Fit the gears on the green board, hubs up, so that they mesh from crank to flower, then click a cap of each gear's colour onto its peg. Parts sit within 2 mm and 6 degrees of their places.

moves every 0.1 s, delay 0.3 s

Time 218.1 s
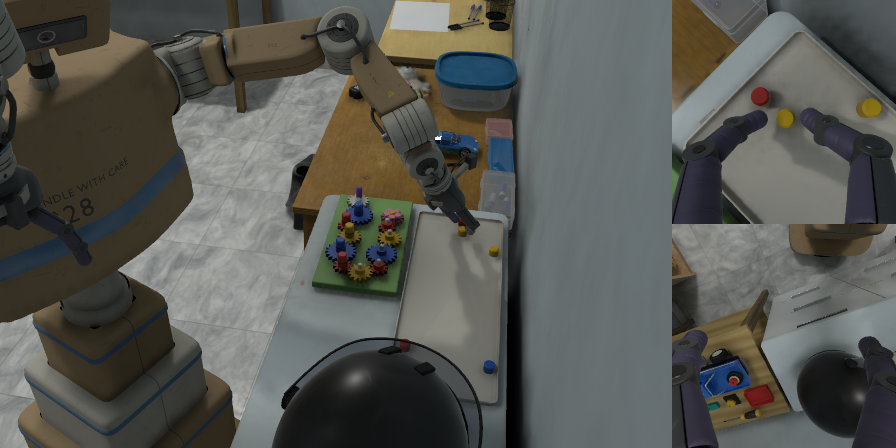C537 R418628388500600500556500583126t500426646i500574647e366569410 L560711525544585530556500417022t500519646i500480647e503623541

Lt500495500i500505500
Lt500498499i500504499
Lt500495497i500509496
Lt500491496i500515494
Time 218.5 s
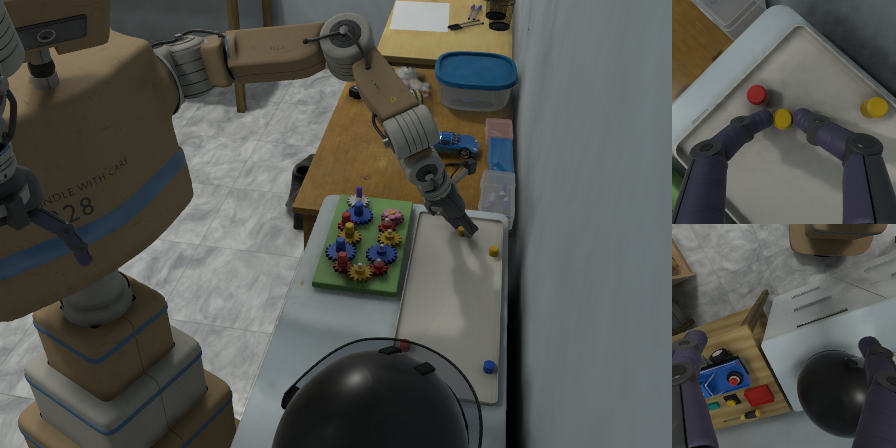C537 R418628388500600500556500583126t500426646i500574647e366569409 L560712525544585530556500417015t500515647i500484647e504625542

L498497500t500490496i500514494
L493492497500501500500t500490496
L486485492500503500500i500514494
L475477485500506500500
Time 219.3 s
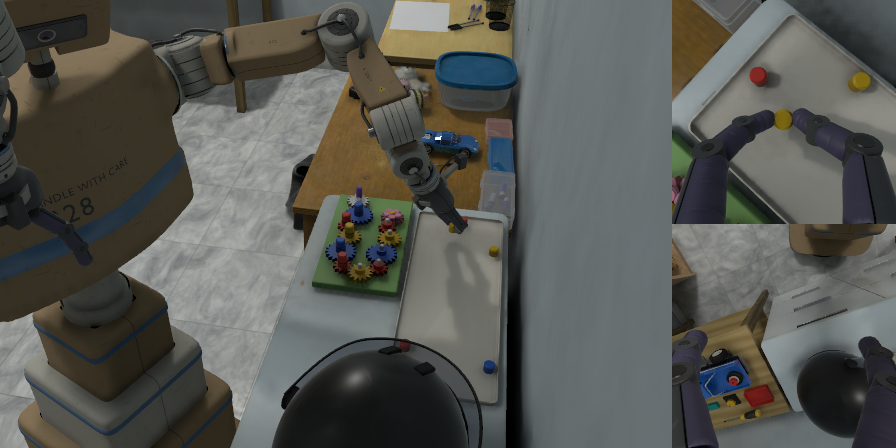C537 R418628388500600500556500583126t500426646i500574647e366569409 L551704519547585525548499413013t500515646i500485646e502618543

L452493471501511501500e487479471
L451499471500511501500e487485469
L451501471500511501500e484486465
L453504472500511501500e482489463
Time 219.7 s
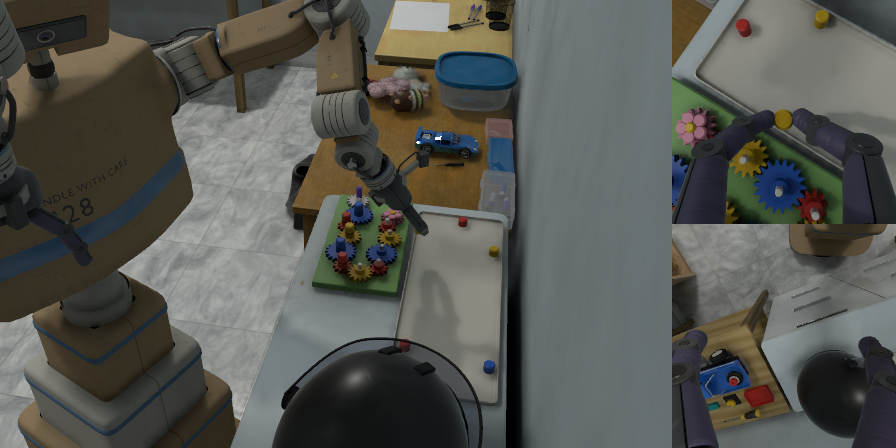C537 R418628388500600500557500583126t500426646i500574647e366569410 L532698506551584518533500406013t500515646i500485646e497607536

L459504476500510501500e484495467
L470504483500507501500e489500476
L481503489500505500500
L491501495
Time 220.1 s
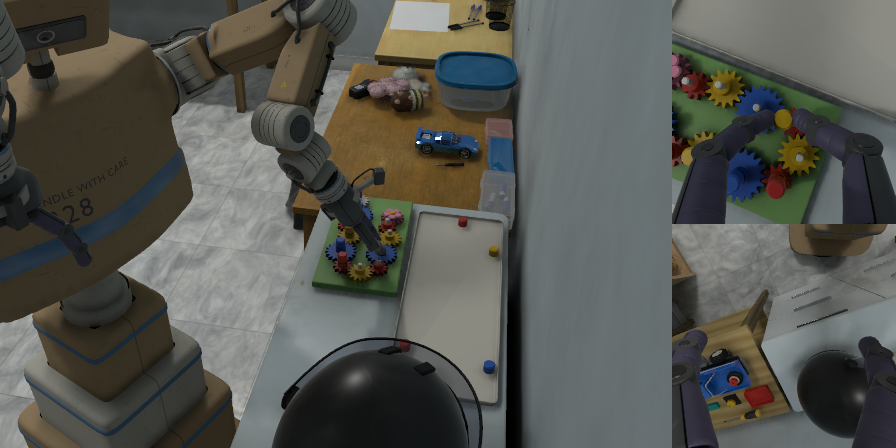C537 R417628388500600500556500583126t500426646i500574647e366569410 L513699495553584510518500402013t500515646i500485646e491602521

L497499499500501501500
L499498501
hold
hold
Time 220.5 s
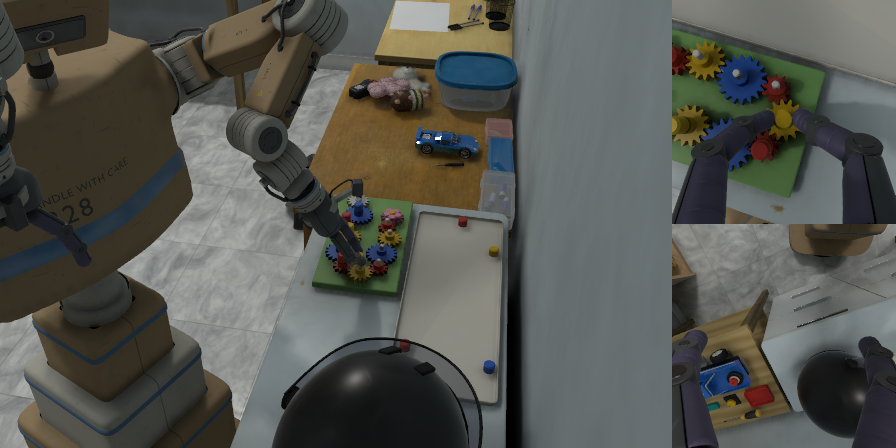C537 R417628388500600500556500583126t500426646i500574647e366569409 L508701491553585507514500401013t500515646i500485646e489603517

hold
L500499501
L500499502
hold
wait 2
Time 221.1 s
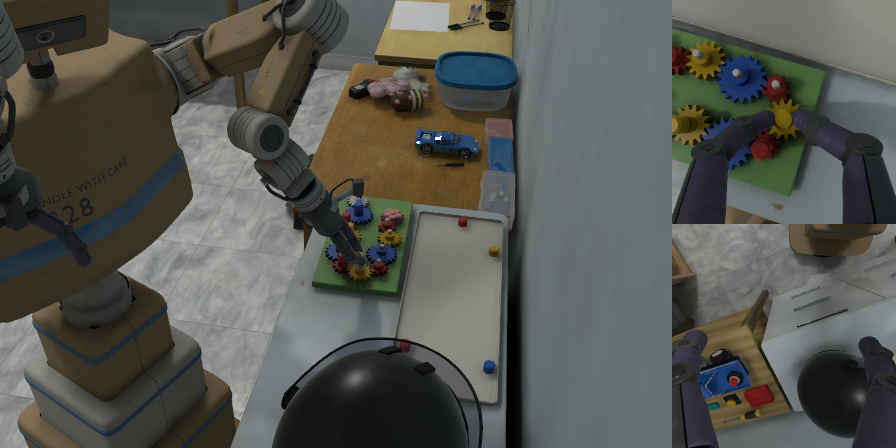C537 R417628388500600500556500583126t500426646i500574647e366569409 L508700491552585507514500401013t500515646i500485646e489602518

L500500500
L500501500
L499502500
L499503501
L499504501
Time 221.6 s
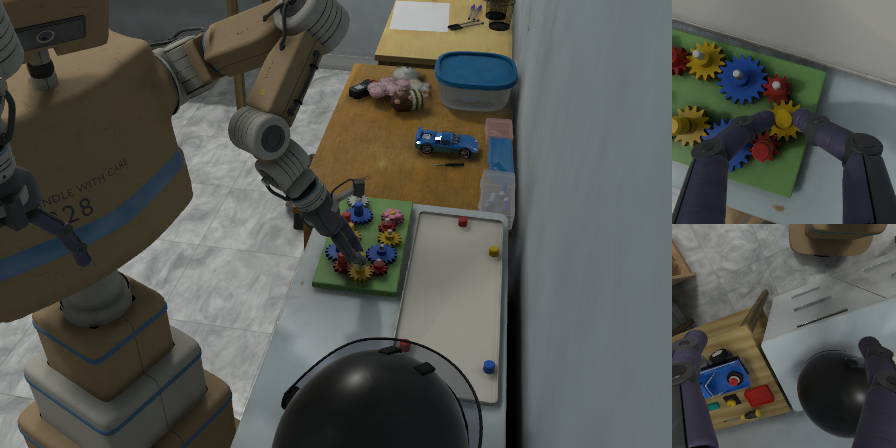C537 R417628388500600500556500583126t500426646i500574647e366569409 L509701491552585507514500401013t500515646i500485646e489603517

L499505501
L499505501
L499504501
L499502500
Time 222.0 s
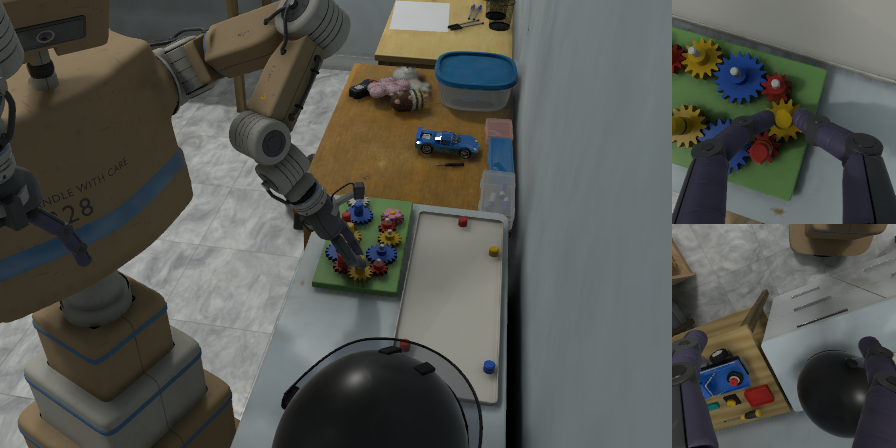C537 R417628388500600500556500583126t500426646i500574647e366569409 L509703491552585507514500401013t500515646i500485646e489605516

hold
L499500501
hold
Lt500492497i500512496
Lt500496499i500505499
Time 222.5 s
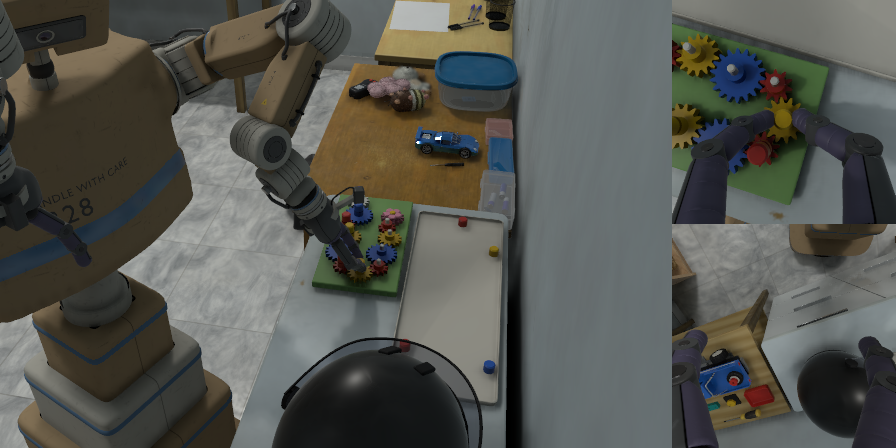C537 R417628388500600500556500583126t500426646i500574647e366569409 L509704491553585507514500401012t500515646i500485646e490606516

L499499501t500501500i500499500
Lt500503500i500497500
L499499501t500505500i500496500
L499497501t500507500i500493500
L499495500i500495500
L499493500t500503500
L500491501
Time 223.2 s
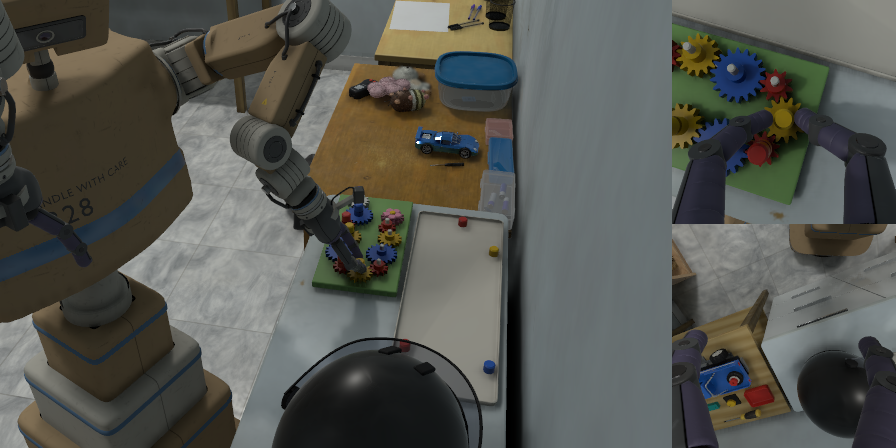C537 R418628388500600500556500583126t500426646i500574647e366569409 L509704491552585507514500401019t500518646i500482646e490606516

L502489496500501500500
L505489488500503500500
L510492473500507499500
L516496459500511499500
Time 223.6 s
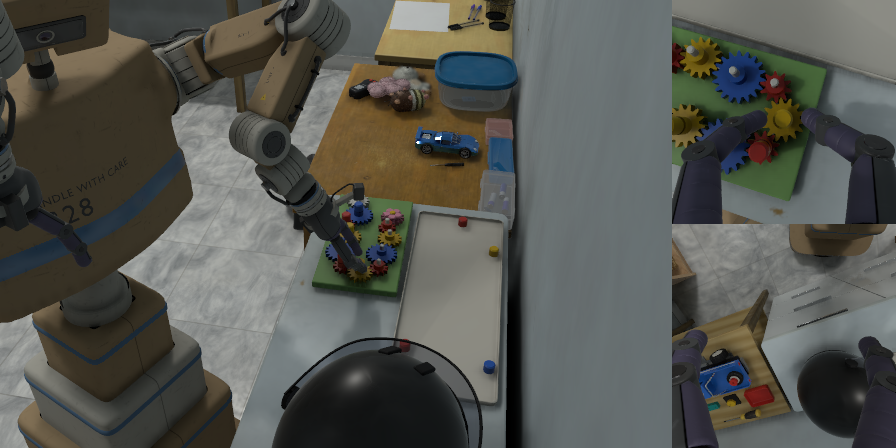C537 R417628388500600500556500583126t500426646i500574647e366569409 L509702491552585507513500401029t500523646i500478646e489603517

L520500448500514500500
L522503444499516500500
L523510444499516500500e502526483
L521518449499515499500e505537483
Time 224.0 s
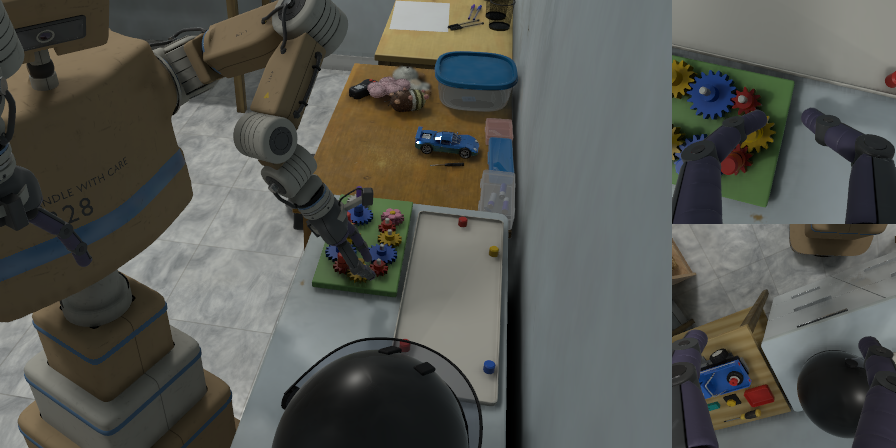C537 R417628388500600500556500583126t500426646i500574647e366569409 L514699478553585502502501400029t500523646i500478646e488605513

L516519461499512499500e505536487
L510514476499508499500e504528493
L505507489
hold
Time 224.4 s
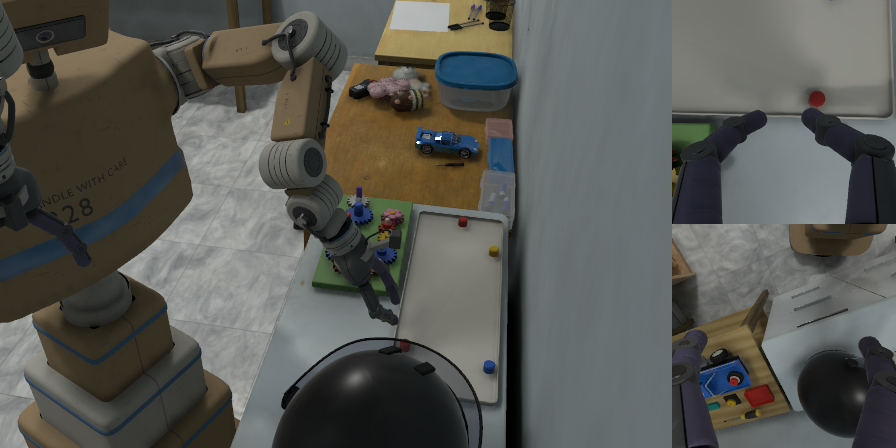C537 R417628387500600500556500583126t500426646i500574647e366569409 L523705455552585490481501402029t500523646i500478646e489618506

hold
L499499501
L499500501t500497500i500503500
L499504501t500495500i500505500
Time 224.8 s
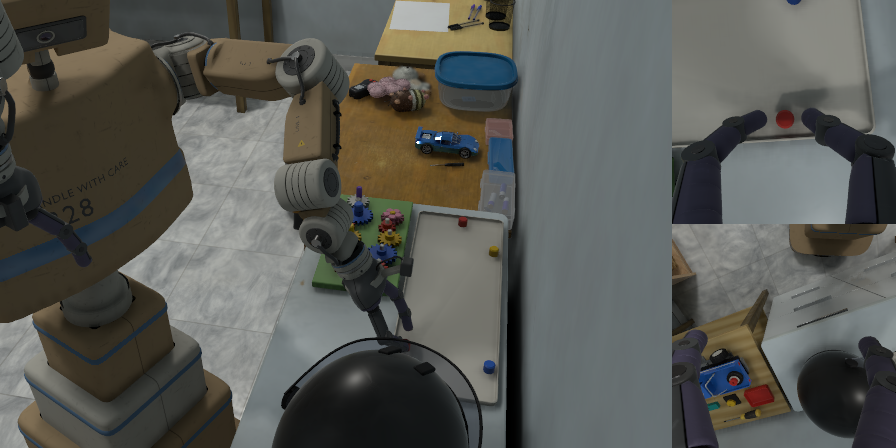C537 R417628388500600500556500583126t500426646i500574647e366569409 L526708450552585488476500403029t500523646i500478646e489621505

L499509500499501501500t500495500
L499509500t500495500i500505500
L500506501t500495500i500505500
Lt500495500i500505500
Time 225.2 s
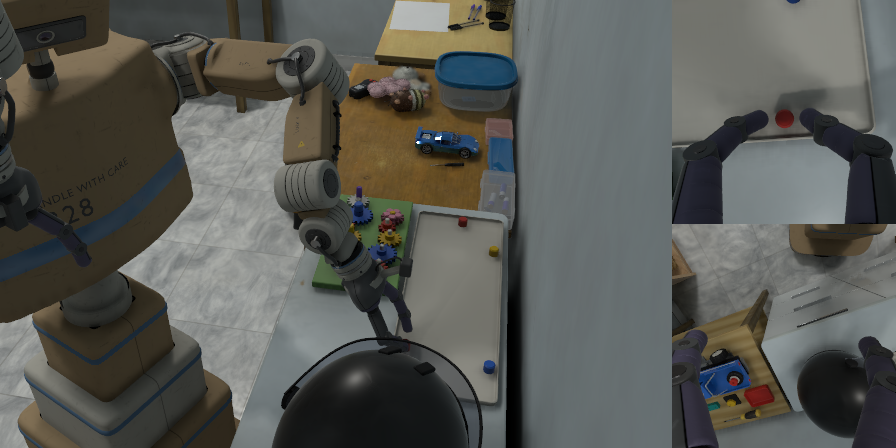C537 R417628387500600500556500583126t500426646i500574647e366569409 L526709450552585487476500403024t500521646i500480646e489622505

Lt500499500i500501500
L499499502t500496498i500507497
Lt500493497i500512495
Lt500491496i500514494
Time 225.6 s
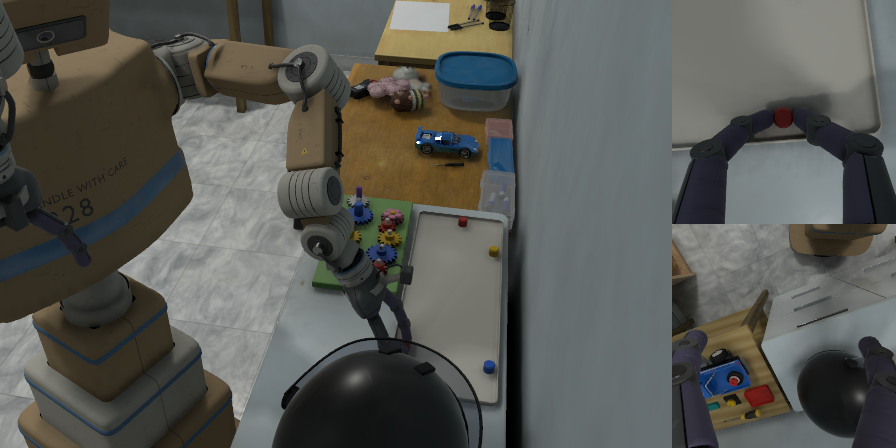C537 R417628388500600500556500583126t500426646i500574647e366569409 L526712449551585486475499403015t500515646i500484647e490624505

L499498501
L498490507t500491497i500514495
L497479516500501500500
L494471532500502500500
